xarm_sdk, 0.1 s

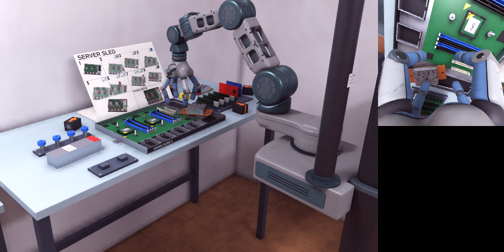R 659 58 96, 0 -2 -100, 94 -33 1, 89, tips 0 -55 158, 54 0 158, 0 53 158, -53 0 158. Base. Camera -467 972 584, 70 -60 -39, -65 -76 0
arm.set_servo_cartesian([659.3, 58.3, 96.2, 179.6, 1.2, 70.9])
arm.set_gripper_position(472)
arm.move_thumb(0.0, -55.1, 157.9)
arm.move_index(53.6, 0.0, 157.8)
arm.move_middle(0.0, 53.1, 158.1)
arm.move_ring(-53.1, 0.0, 157.9)
base.move(0.0, 0.0, 0.0)

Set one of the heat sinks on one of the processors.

arm.set_servo_cartesian([655.9, 52.1, 96.1, 179.3, 1.6, 71.4])
arm.set_gripper_position(501)
arm.move_thumb(0.0, -57.1, 157.9)
arm.move_index(57.2, 0.0, 157.8)
arm.move_middle(0.0, 56.5, 158.2)
arm.move_ring(-56.7, 0.0, 157.9)
